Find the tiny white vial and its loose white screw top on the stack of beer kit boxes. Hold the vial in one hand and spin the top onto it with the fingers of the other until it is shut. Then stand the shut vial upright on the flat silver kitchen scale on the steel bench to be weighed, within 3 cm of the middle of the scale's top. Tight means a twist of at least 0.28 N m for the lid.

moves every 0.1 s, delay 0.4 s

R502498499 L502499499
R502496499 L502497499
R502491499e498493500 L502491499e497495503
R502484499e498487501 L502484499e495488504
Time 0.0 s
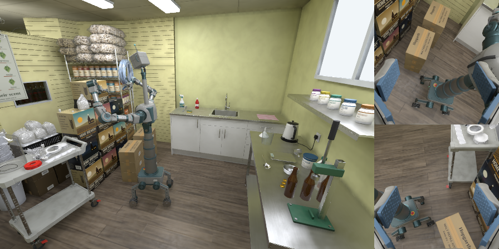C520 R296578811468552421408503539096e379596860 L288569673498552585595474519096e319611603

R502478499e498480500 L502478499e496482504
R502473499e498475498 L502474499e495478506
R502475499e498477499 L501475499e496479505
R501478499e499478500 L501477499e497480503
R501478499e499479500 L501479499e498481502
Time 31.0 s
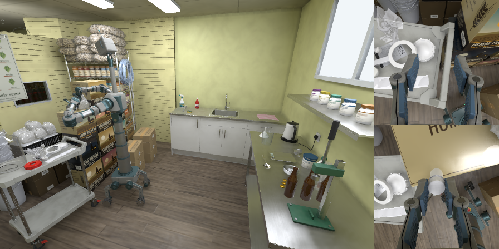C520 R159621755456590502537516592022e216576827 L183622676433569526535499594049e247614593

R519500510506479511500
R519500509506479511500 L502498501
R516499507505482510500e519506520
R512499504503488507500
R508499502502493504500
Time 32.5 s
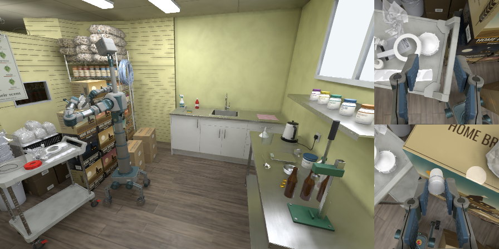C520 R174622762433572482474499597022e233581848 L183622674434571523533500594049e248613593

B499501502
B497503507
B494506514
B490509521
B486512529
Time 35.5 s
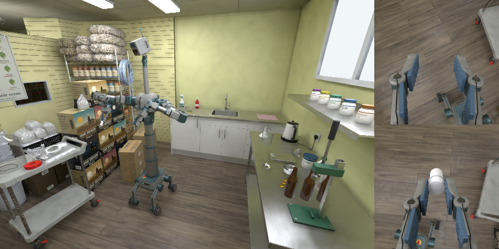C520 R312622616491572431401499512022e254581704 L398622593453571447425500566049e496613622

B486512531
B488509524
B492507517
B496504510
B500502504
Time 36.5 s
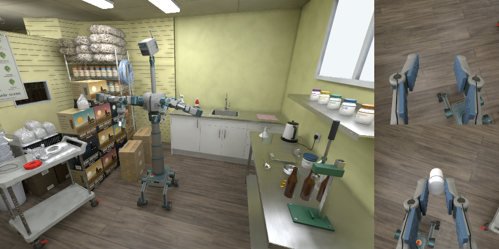C520 R347622611505572431400500492022e274582685 L436622605465571439413500550049e527613654

B521524529
B524527534
B528531539
B531534543
B533537546
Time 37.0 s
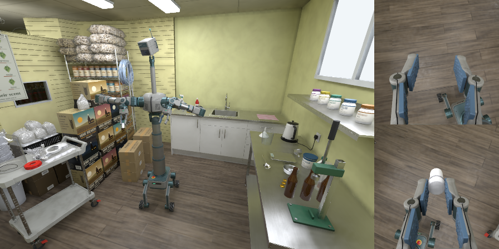C520 R363622597511572431401500484022e286581665 L452622599470571436410500543049e541613655

B535541550
B538544554
B540546557
B541548560
B543551562
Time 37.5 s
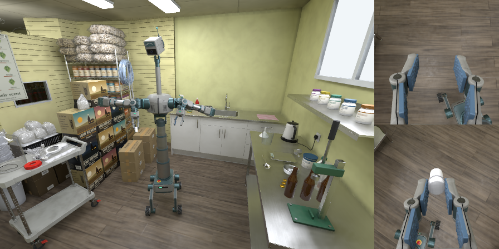C520 R402622573522572434405500468022e314581626 L489622589481571432404500527049e567613660

B545553564
B546555566
B546555567
B547556569
B547557569
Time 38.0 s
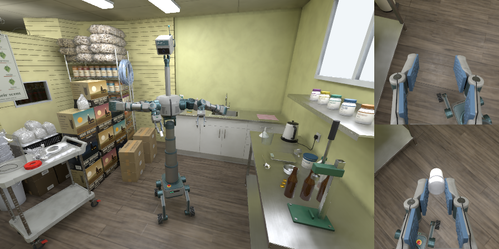C520 R461622550537572441415500447022e363581582 L542622586497571430400500504049e602613673

B548558570
B547557569
B547556568
B547556568
B545554566
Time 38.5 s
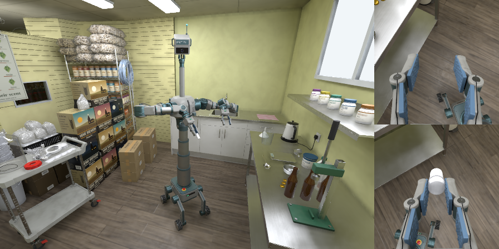C520 R531622542551572453432500427022e428581548 L601622597515571431402500478049e636613697

B545553565
B544551562
B541548559
B539546557
B538544555
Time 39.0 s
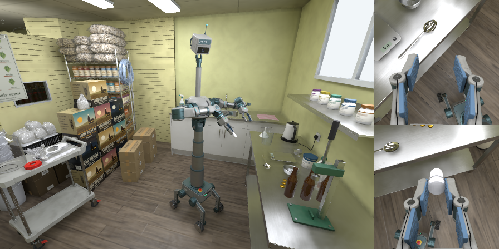C520 R600622552561572467453500412022e498581531 L654622623532571437411500454049e662613727

B536542551
B533538547
B530534542
B527531539
B524528535
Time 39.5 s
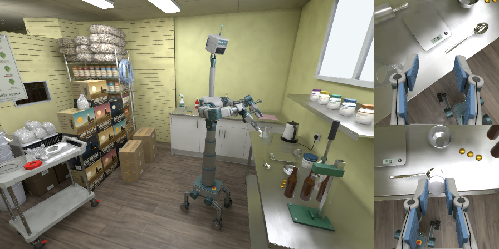C520 R654622574567572480472499404022e559581531 L691622654545571445423500437049e678613757

B521523529
B518519524
B514516520
B511512515
B507507509
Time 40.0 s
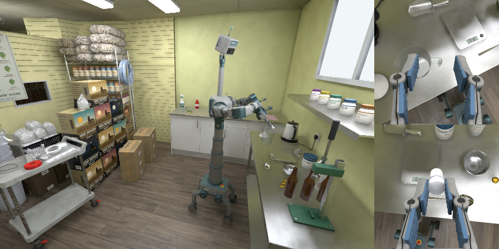C520 R687622594569572490486499401022e598581538 L713622680552571452432500427049e685613779

B503503504
hold
hold
hold
hold
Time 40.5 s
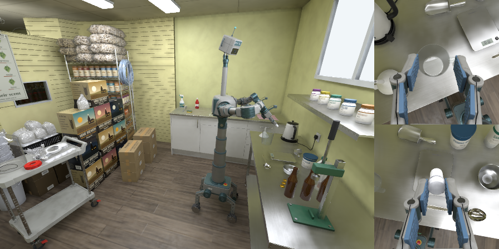C520 R698622602569572493491499400022e611582542 L719622689554571455436500423049e687613786

hold
hold
hold
hold
hold
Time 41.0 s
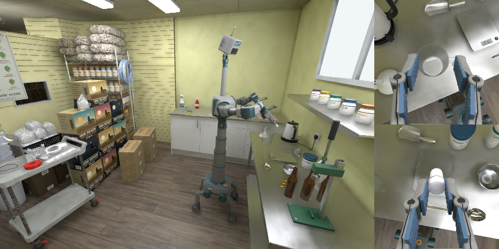C520 R697622601569572493491500400022e611581542 L719622688554571455436500423049e686613786

R502504500500500502500
R506512500500500505500
R513523501501500508500
R519533501501500511500
R524542501501500515500e533510514
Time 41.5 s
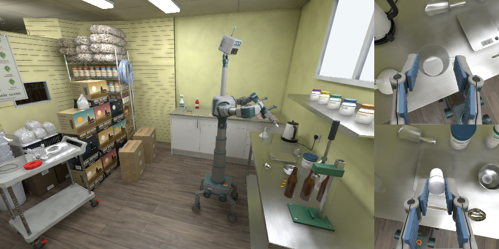C520 R698623602568573493491499400022e612581542 L718622688554571455436500423049e686613787

R527548501502500517500e538512519
R528550502502500518500e539514522
R528551502502500518500
R528550501501500517500
R527549501501500517500
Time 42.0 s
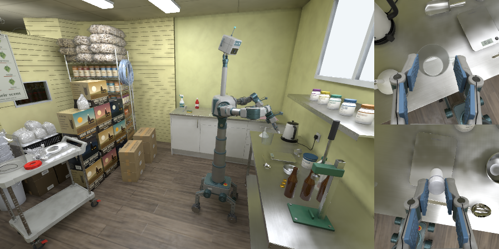C520 R709643602549587495491500400022e627586548 L719622688554571455436500423049e686613786

R525548501501500516500
R523544501501500514500
R518540501501500511500
R513535501501500508500
R508527500500500505500
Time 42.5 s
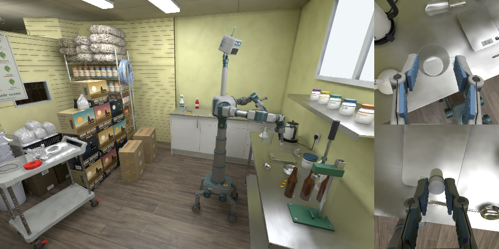C520 R725671602516599498491500400022e648599565 L719622688554571455436500423049e686613786

R504520499500500503500
R502513499500500501500
R500508499500500501500
hold
hold
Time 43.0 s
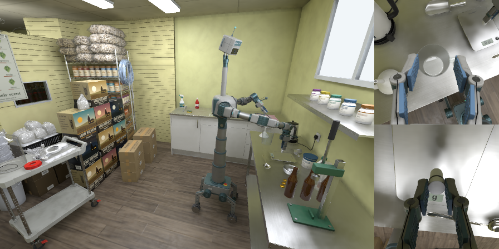C520 R733690603500600500491500400022e658612581 L719622688554571455436500423049e686613787

hold
hold
R498500500
R499502500
R499504500
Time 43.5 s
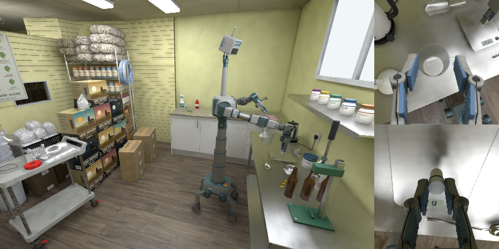C520 R734691603500600500491500400022e659613583 L719622688554571455436500423049e686613786

R498504499
R497504499
R498503499
R498503499
R498504500
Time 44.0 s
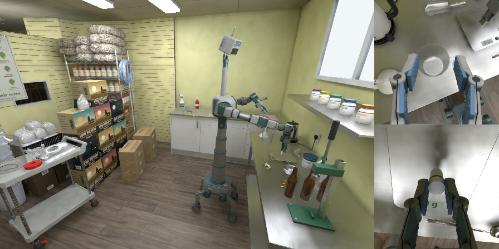C520 R734693603500600500491500400022e659615584 L719622688554571455436500423049e686613786

R498504500
R498504499
R498504499
R498498499
R498498500
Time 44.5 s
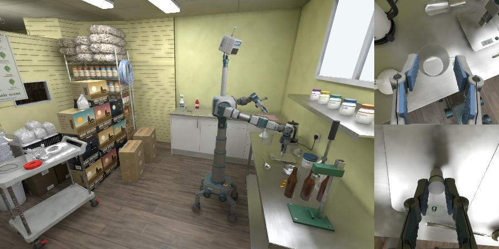C520 R734696603500600500491500400022e659616585 L719622688554571455436500423049e686613786

hold
hold
hold
hold
R498499499500500500520
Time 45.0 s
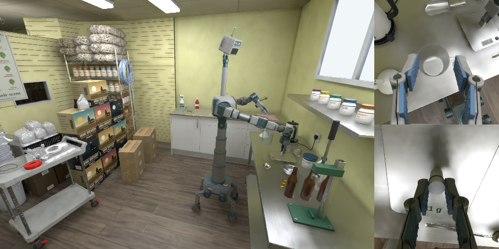C520 R734697603500600500491500400022e659617585 L719622688554571455436500423049e686613786

hold
hold
R498498500
hold
R498494500
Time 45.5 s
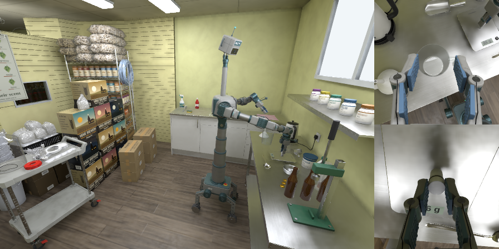C520 R734697603500600500491500400040e659617585 L719622688554571455436500423049e686613786

R498489499500500499504
R497482499500500498500
R496476499500500497506
R494473499500500493500
R491472499499500488503
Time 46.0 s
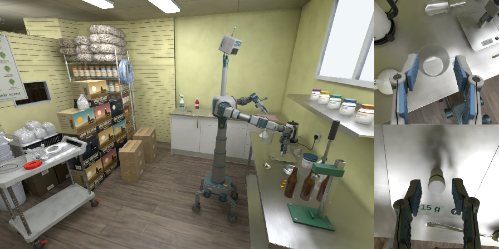C520 R734695603500600500491500400043e659616584 L719622688554571455436500423049e686613786

R488472500499500485500
R487472500499500484503
R487473500499500484500
R488473501499500484503
R488473501499500485500
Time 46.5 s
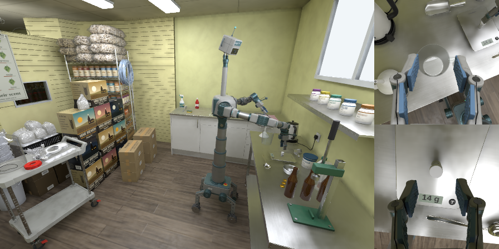C520 R730682603517598498491499400052e652605570 L719622688554571455436500423049e686613787

R488474500499500485500
R490479500500500488500
R492485500500500491500
R496491500
R498497500500500499500
